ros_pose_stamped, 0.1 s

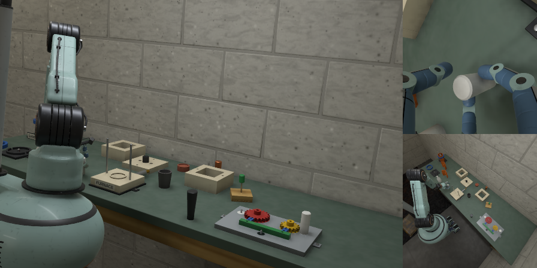R 413 364 56, 69 12 -72, -70 -13 -70, 35, tips 0 -33 147, 20 9 147, -19 9 147. Base. Camera -798 -892 606, 84 49 -23, 51 -86 7
pose: {position: {x: 0.4132, y: 0.3643, z: 0.0563}, orientation: {x: -0.713, y: 0.592, z: -0.242, w: 0.288}}
gripper: {position: 0.0349}
thumb: {thumb_x: 0.0000, thumb_y: -0.0334, thumb_z: 0.1468}
index: {index_x: 0.0196, index_y: 0.0093, index_z: 0.1472}
middle: {middle_x: -0.0191, middle_y: 0.0094, middle_z: 0.1467}
base: {forward: 0.0000, left: 0.0000, turn_left: 0.000}

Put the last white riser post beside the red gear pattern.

pose: {position: {x: 0.4132, y: 0.3643, z: 0.0773}, orientation: {x: -0.712, y: 0.592, z: -0.242, w: 0.289}}
gripper: {position: 0.0204}
thumb: {thumb_x: 0.0000, thumb_y: -0.0332, thumb_z: 0.1468}
index: {index_x: 0.0083, index_y: 0.0079, index_z: 0.1430}
middle: {middle_x: -0.0085, middle_y: 0.0081, middle_z: 0.1432}
